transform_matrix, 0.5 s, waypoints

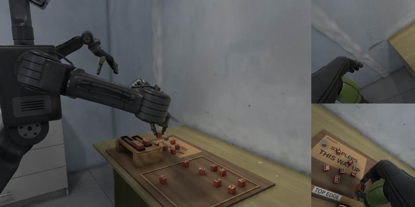R 494 -93 126, -4 2 -100, 99 -15 -5, 8, tips 15 32 124, 15 64 125, 6 45 63, -10 43 56, -22 41 51. L 461 420 354, -1 0 -100, -100 -9 1, 96, tips 15 12 123, 21 -106 124, 4 -106 125, -13 -107 122, -28 -104 102. Base. Camera -33 -952 462, 50 84 -20, 86 -52 -1
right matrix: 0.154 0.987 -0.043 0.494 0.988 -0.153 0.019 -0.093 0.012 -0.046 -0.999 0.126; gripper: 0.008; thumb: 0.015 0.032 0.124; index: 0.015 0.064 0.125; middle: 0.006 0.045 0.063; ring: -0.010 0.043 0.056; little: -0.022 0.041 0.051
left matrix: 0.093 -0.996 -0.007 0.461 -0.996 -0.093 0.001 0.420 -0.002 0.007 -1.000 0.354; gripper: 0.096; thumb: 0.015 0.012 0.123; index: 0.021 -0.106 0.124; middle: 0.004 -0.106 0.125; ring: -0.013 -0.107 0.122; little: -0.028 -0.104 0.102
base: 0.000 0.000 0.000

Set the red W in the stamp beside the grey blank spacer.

right matrix: 0.009 0.995 -0.100 0.406 1.000 -0.008 0.008 -0.032 0.007 -0.100 -0.995 0.125; gripper: 0.000; thumb: 0.016 0.042 0.121; index: 0.017 0.054 0.122; ring: -0.010 0.044 0.056; little: -0.021 0.041 0.051
left matrix: 0.093 -0.996 -0.008 0.462 -0.996 -0.093 0.001 0.420 -0.002 0.008 -1.000 0.354
